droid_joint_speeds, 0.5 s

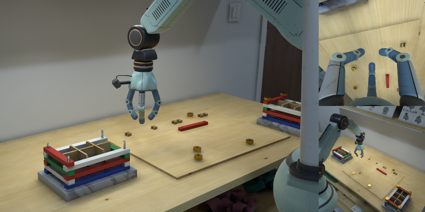R joints -10 42 87 1 46 53, 550 102 116, -1 2 -100, 72 -69 -2, 40, tips 0 -28 147, 24 14 147, -24 14 146. Torso joints 308. Base. Camera -402 884 514, 71 -64 -28, -66 -75 1

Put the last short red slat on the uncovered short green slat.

[0.45, 0.12, -0.14, 0.03, 0.03, -1.13, 0.72, 0.000, 0.000, 0.000, 0.000, 0.000, 0.000, 0.000, 0.000, 0.000, 0.000, 0.000, 0.000, 0.000]
